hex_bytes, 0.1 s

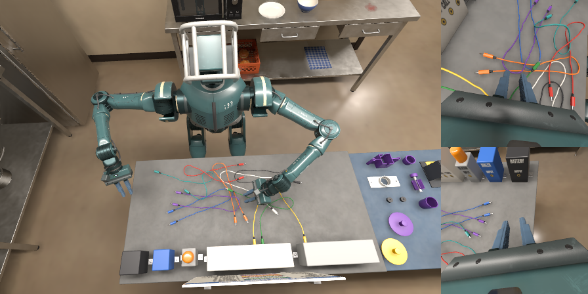R -443 983 270, 22 77 -60, -94 0 -34, 23. L 101 1077 266, -65 76 -10, -16 0 99, 22. Base. Camera 1159, -2 89 45, 100 2 0

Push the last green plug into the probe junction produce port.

800800800800800800CB981988385A7347FE8FFCDE800800800
